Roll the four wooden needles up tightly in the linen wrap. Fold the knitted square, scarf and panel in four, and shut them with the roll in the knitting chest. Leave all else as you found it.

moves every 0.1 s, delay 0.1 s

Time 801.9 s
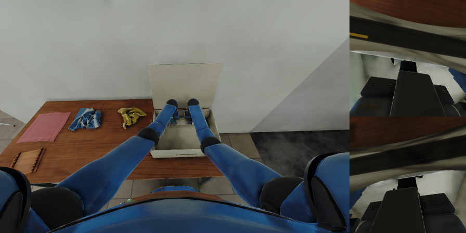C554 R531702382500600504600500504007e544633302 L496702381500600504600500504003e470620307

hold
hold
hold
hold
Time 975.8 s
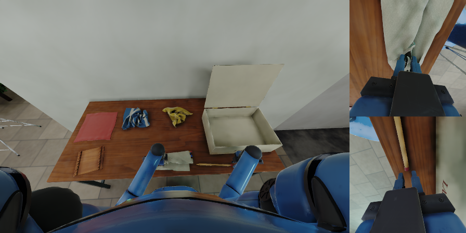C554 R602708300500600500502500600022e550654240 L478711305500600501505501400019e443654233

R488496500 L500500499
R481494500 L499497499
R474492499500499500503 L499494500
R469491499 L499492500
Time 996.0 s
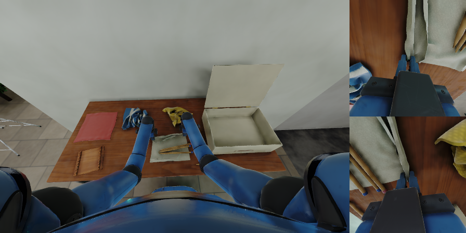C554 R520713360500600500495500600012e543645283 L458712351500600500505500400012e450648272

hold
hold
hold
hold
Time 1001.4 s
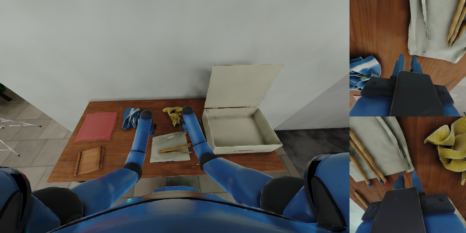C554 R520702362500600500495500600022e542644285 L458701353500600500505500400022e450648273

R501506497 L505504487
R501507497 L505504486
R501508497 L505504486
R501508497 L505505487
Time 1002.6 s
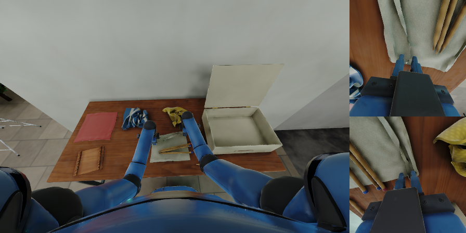C554 R521712360500600500495500600019e543644284 L462712341500600500505500400022e450651262

L500503500
hold
hold
L500500500500500500495
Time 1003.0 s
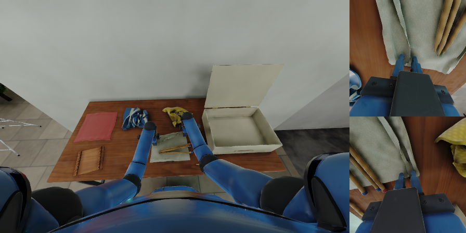C554 R521712360500600500495500600019e543644284 L462713341500600500505500400022e450651262

hold
hold
hold
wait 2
R500500500500500500493 L500499499500500500494
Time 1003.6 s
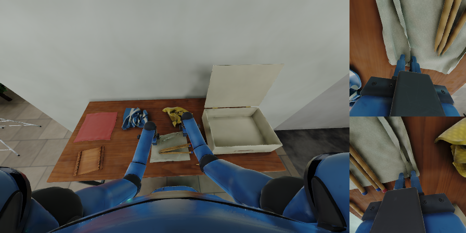C554 R521712360500600500495500600019e543644284 L462713341500600500505500400017e450651262

hold
L500500500
hold
hold
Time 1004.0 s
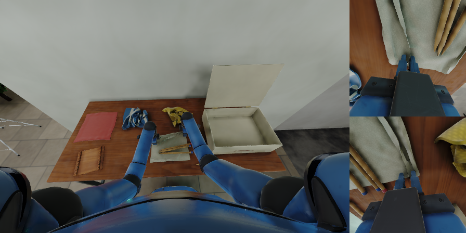C554 R521712360500600500495500600013e543644284 L462713341500600500505500400011e450651262

hold
R500499500500500500496 L500500500500500500496
hold
R500500500500500500497
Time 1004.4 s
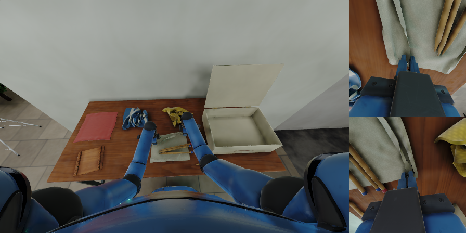C554 R521712360500600500495500600007e543644284 L462713341500600500505500400011e450651262

hold
R500500500500500500506
hold
hold
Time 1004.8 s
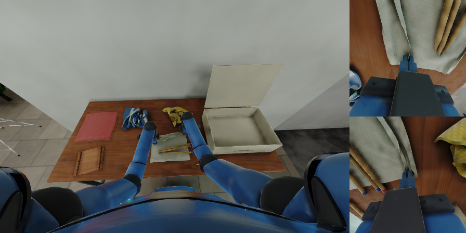C554 R521712360500600500495500600002e543644284 L462713341500600500505500400005e450651262

hold
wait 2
R500499500500500500495 L500499499500500500495
hold
L500500500
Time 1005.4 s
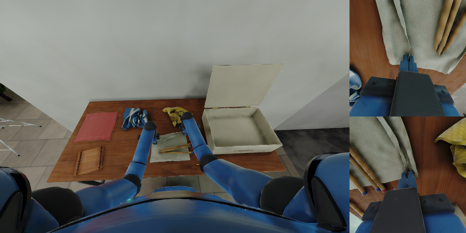C554 R521712360500600500495500600006e543644284 L462713341500600500505500400005e450651262

hold
hold
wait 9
R500499500 L500498500
R500497501 L499496501
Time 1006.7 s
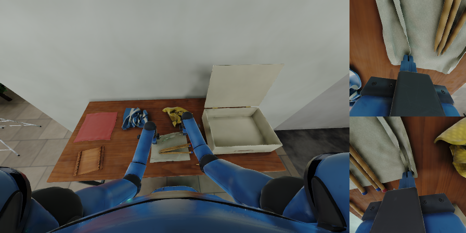C554 R521712360500600500495500600002e543644284 L462713341500600500505500400002e450651262

R500496501 L499493502
R500494502 L499491503
R500493502 L499489504
R500493502 L499488505
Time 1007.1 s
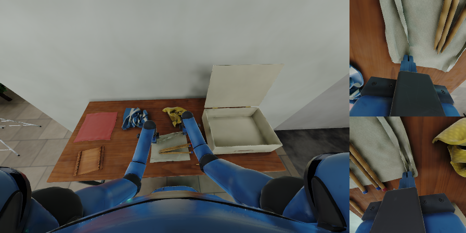C554 R521710361500600500495500600002e543644284 L462710342500600500505500400002e450651263

R500493503 L500489506
R500492504 L499490507
R500493504 L499491509
R500493504 L499493509
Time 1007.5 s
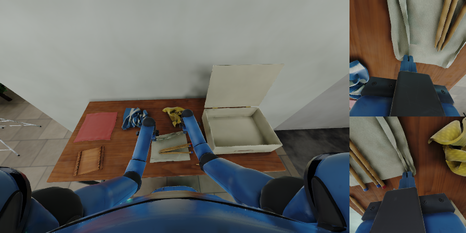C554 R521707362500600500495500600002e542643286 L461705345500600500505500400002e450650267

R500493505 L499493510
R500494505 L499494510
R500495505 L499494511
R500495506 L499494511
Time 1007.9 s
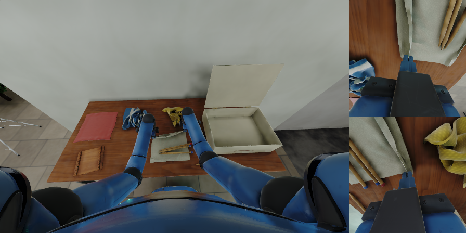C554 R521705364500600500495500600002e542642288 L461702349500600500505500400002e451648271

R499495506 L498494511
R499495506 L498493511
R500496506 L499494509
R500496505 L499495508
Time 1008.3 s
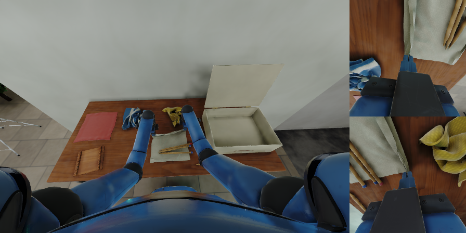C554 R520703367500600500495500600002e542641290 L460700354500600500505500400002e451646276

R500497504 L499496506
R500498502 L499497505
R500499501
hold
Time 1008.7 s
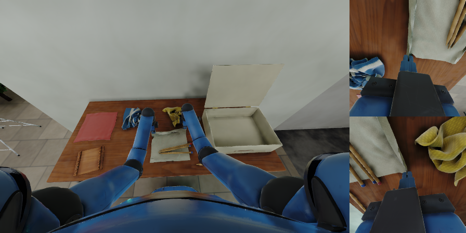C554 R520701369500600500495500600002e541640292 L460698357500600500505500400002e451645278

hold
hold
hold
hold
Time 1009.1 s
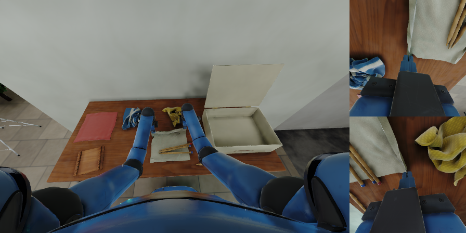C554 R520701369500600500495500600002e541640292 L460698357500600500505500400002e451646278

R500500501 L500501502
R500502502 L500503504
R499504503 L500505507
R499505505 L500507508
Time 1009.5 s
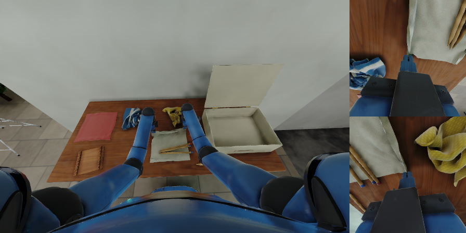C554 R520703370500600500495500600002e541639293 L460700359500600500505500400002e451645280

R499505506 L500508510
R500506506 L500508512
R500507506 L500509512
R500507505 L500509511
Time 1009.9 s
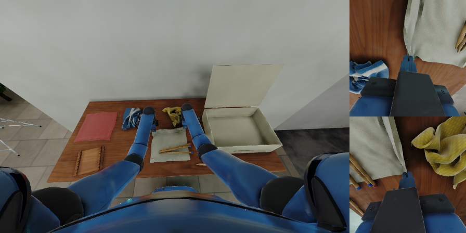C554 R520705372500600500495500600002e541638295 L460703363500600499505499400002e451643283

R499507505 L500509510
R500508505 L500509510
R500507505 L499510510
R500507504 L499511510
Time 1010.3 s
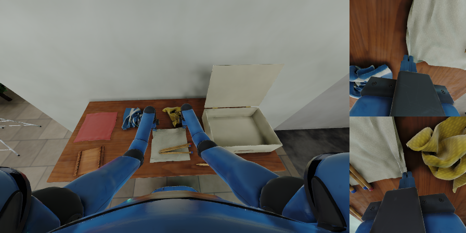C554 R520709375500600500495500600002e540635299 L460708368500600499505499400002e452639290

R500508503 L500510509
R500507503 L500508508
R500504503 L500506506
R500503502 L500504503
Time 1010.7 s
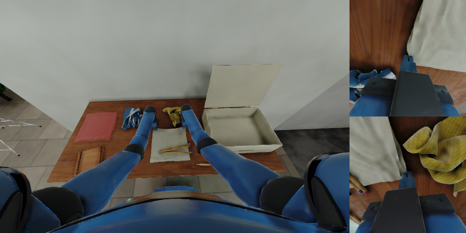C554 R520712376500600500495500600002e539633301 L460712371500600499505499400002e452636293

L500502502
hold
hold
hold
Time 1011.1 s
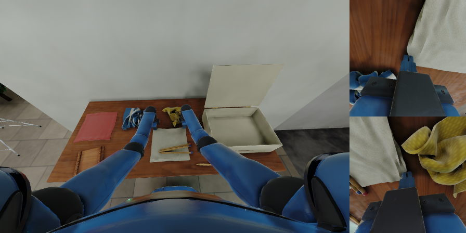C554 R520712376500600500495500600002e539632302 L460713372500600500505500400002e452635295

hold
hold
hold
hold
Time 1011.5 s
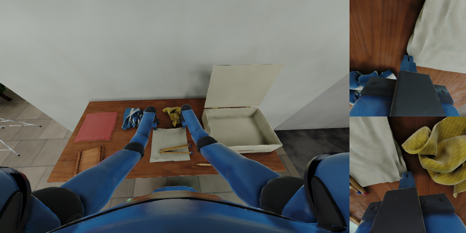C554 R520712376500600500495500600002e539632302 L460713372500600500505500400002e452635295

hold
hold
hold
hold
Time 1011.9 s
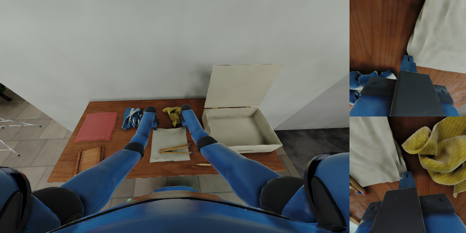C554 R520712376500600500495500600002e539632302 L460713372500600500505500400002e452635295

hold
hold
R500500500
R500501500500500500510 L500500500500500500510
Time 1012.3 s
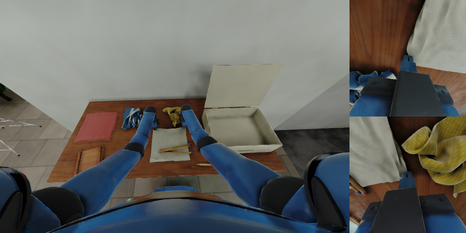C554 R520712376500600500495500600002e539632302 L460713372500600500505500400002e452635295

hold
R500501501 L500500501
hold
hold
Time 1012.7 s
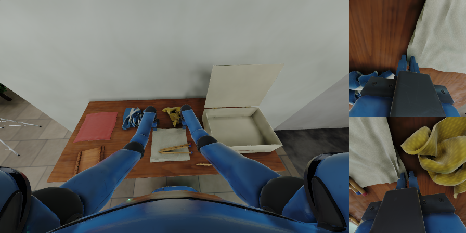C554 R520713377500600500495500600012e539631302 L460713372500600500505500400012e452635295

hold
hold
R500499500 L500500501
R500499502 L500500503
R499500505 L499499505
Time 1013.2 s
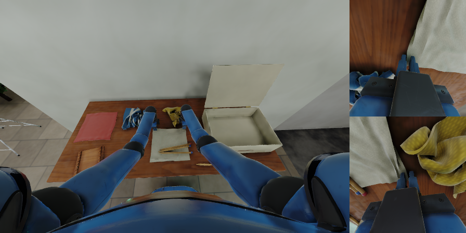C554 R520713377500600500495500600012e539631303 L460713373500600500505500400012e452634296

R499500506 L499499506
R500499507 L500500507
R500499506 L500500506
R500499505 L500499505
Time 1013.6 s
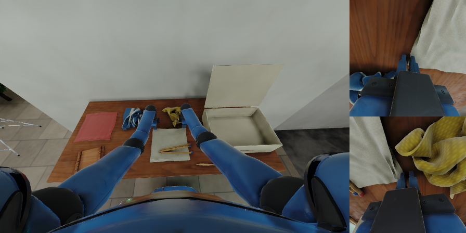C554 R520713379500600500495500600012e539628306 L459713376500600500505500400012e452632299

R500499503 L500498503
R500494502 L499493502
R500488500 L499486501
R500482498 L499479499
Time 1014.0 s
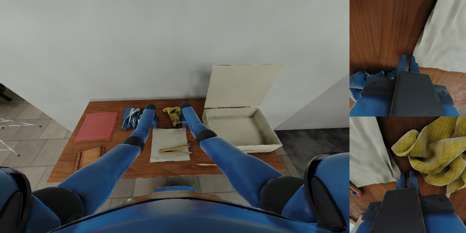C554 R520710381500600500495500600012e538627307 L459710377500600500505500400012e452631300

R499477497500500500503 L498473497501500500503
R496475491500499500500 L494474487
R494477484500498500507 L490478477501500500504
R491485477500498500500 L488485470502500500500
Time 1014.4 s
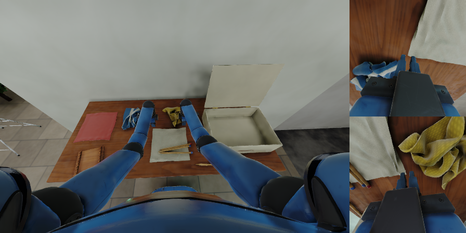C554 R518700377500600500494500600019e539633300 L457699372500600501505501400016e450638291

R489492472500497500504 L487489467502500500500
R488496469499497500500 L486491466502500500500
R488498470499497500504 L486492466502500501504
R488498471500497500500 L487492466
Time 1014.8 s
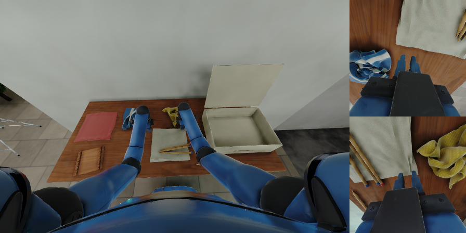C554 R513698365500600500489500599027e539641289 L451695358500600506505506400020e448647275

R488497470500496500505 L487492466501500500500
R489497470499496500500 L487492466502500500500
R489498470499497500503 L488493465502500500503
R489499470500497500500 L493496464
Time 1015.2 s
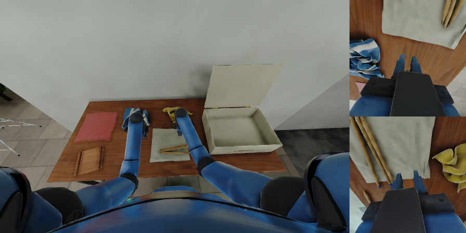C554 R508697351500600500484500599035e540646278 L445691343500600509505509400023e446652260

R489501470500497500500 L498499463499500500500
R490505471 L502502463498500500500
R492510473499499500500 L505504463
R494513476 L506504466498500500500
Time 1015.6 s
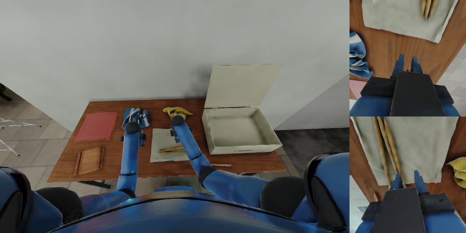C554 R504699339500600500481500598035e541650269 L446691326500600507505507400023e446654245

R494513478 L504503470
R496511484 L503502477
R497508489 L503502483499500500500
R499504494 L502501491
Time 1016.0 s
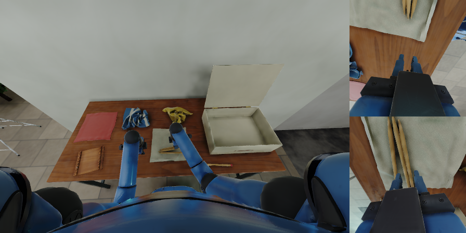C554 R502703332500600500481500598035e543651264 L447692317500600506505506400023e446654237

L500500498
hold
hold
hold
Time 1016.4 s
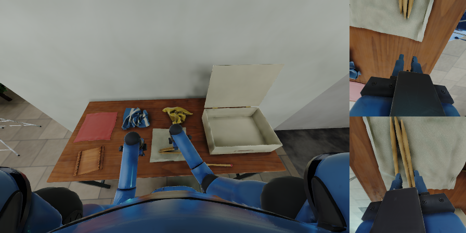C554 R502704331500600500481500598035e543652262 L447693315500600505505505400023e446654234

hold
R500506500
R500513501
R500515501
R500514501
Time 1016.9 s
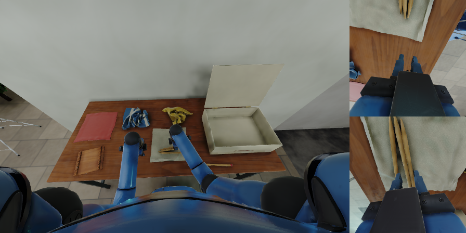C554 R502708331500600500481501598035e543652263 L447693315500600505505505400023e446654235

R501512501
R501509500
R500506499
R500504500
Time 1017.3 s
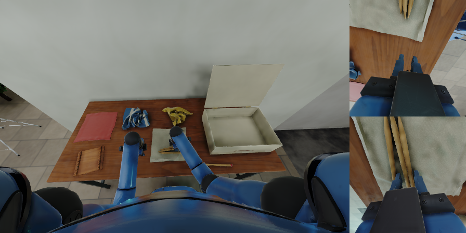C554 R502712331500600500481500598035e543652263 L448693315500600505505505400023e446654235

R500502500
hold
R500500500500500500494
hold
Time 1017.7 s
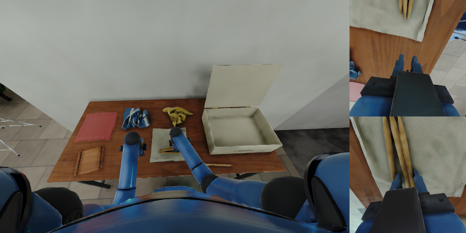C554 R502713331500600500481500598035e543652263 L448693315500600505505505400023e446654235

hold
hold
R500500500500500500496
hold
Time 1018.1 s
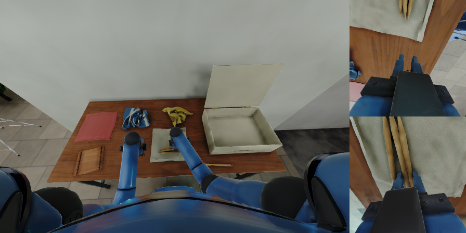C554 R502713331500600500481500598025e543652263 L447693315500600505505505400023e446654235

R500500500500500500496
hold
hold
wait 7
R500497499
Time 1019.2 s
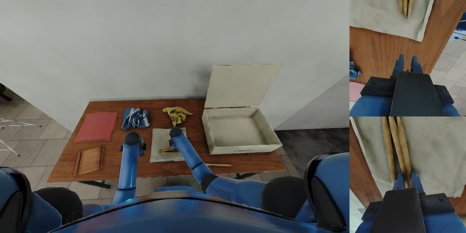C554 R502713331500600500481500598024e543652263 L447693315500600505505505400023e446654235

R500493499
R498490500
R495489500500502500500
R489492499500504500500
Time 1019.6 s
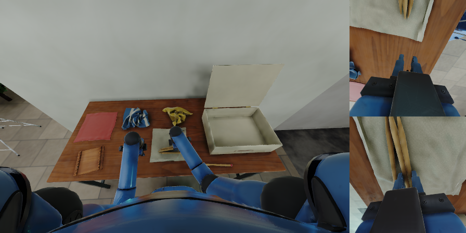C554 R501710331500600500482500598024e543652263 L447693315500600505505505400023e446654235

R484496499500506500500
R483499498500507500500
R483501498500506500500
R486504499500505500500
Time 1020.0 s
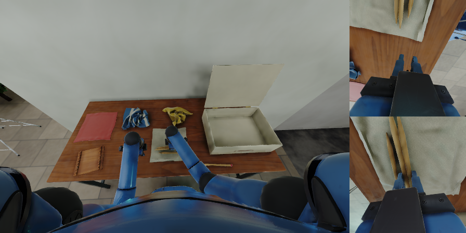C554 R494709330500600500491500600024e540651265 L448693315500600505505505400023e447654235

R490506499500504500500
R496507499
R499506500
R500505500
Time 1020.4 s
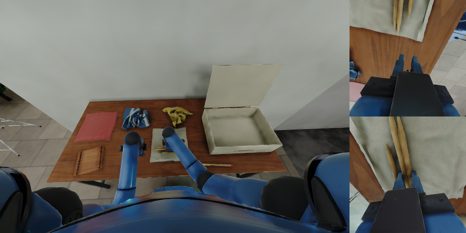C554 R492712330500600500495500600024e538650266 L448693315500600505505505400023e446654235

R500503500
R500502500
hold
hold
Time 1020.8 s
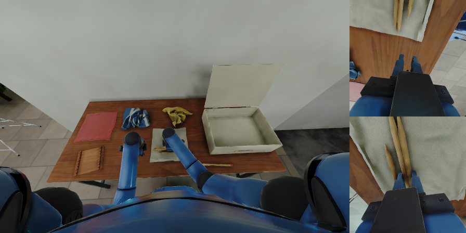C554 R492713330500600500495500600024e538650266 L447693315500600505505505400023e446654235

hold
hold
R500500500500500500506
hold
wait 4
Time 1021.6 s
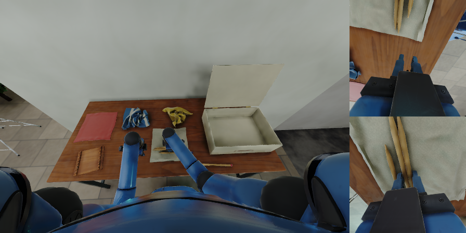C554 R491713330500600500495500600030e538650266 L448693315500600505505505400023e446654235

hold
hold
hold
hold
